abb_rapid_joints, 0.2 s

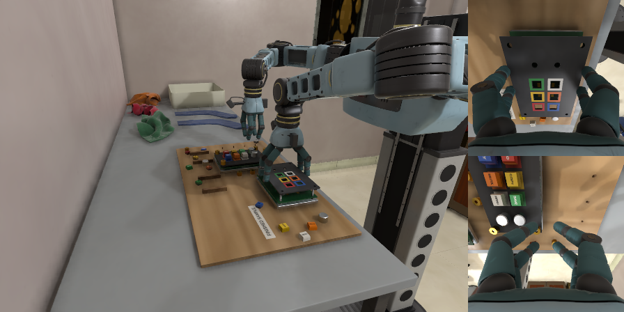R joints 97 70 -103 127 -92 84 -33, 383 -247 92, 0 0 -100, 1 -100 0, 22, tips 19 -19 131, 19 19 131, -19 19 131, -19 -19 131. L joints 99 20 -107 109 -87 74 -92, 377 13 64, 0 1 -100, -100 1 0, 104, tips 19 60 131, 19 -61 131, -19 -60 131, -19 60 131. Torso joints 648. Base. Camera 693 629 403, -25 -89 -39, -96 27 0
T_ROB_R: MoveAbsJ [97.4,69.9,-102.5,127.0,-91.5,83.8,-33.4], vmax, fine, tool0;
T_ROB_R: g_MoveTo 21.8;
T_ROB_R: Set_thumb [18.6,-19.2,131.1];
T_ROB_R: Set_index [18.6,18.7,131.3];
T_ROB_R: Set_middle [-18.6,18.8,131.2];
T_ROB_R: Set_ring [-18.6,-19.2,131.4];
T_ROB_L: MoveAbsJ [98.6,19.7,-107.1,109.4,-87.1,74.5,-92.3], vmax, fine, tool0;
T_ROB_L: g_MoveTo 104.3;
T_ROB_L: Set_thumb [18.6,60.0,130.8];
T_ROB_L: Set_index [18.6,-60.5,130.8];
T_ROB_L: Set_middle [-18.6,-60.1,131.0];
T_ROB_L: Set_ring [-18.6,60.4,130.9];
Set_torso [648.1];
Set_base [0.0,0.0,0.0];

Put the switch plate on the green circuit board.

T_ROB_R: g_MoveTo 21.7;
T_ROB_R: Set_index [18.6,18.8,131.2];
T_ROB_R: Set_middle [-18.6,18.5,131.2];
T_ROB_R: Set_ring [-18.6,-19.3,131.3];
T_ROB_L: MoveAbsJ [98.4,18.6,-107.1,108.6,-87.2,74.5,-92.0], vmax, fine, tool0;
T_ROB_L: g_MoveTo 89.4;
T_ROB_L: Set_thumb [18.6,43.3,133.6];
T_ROB_L: Set_index [18.6,-33.9,134.2];
T_ROB_L: Set_middle [-18.6,-33.7,134.3];
T_ROB_L: Set_ring [-18.6,34.6,134.4];
Set_base [0.0,-0.1,0.0];
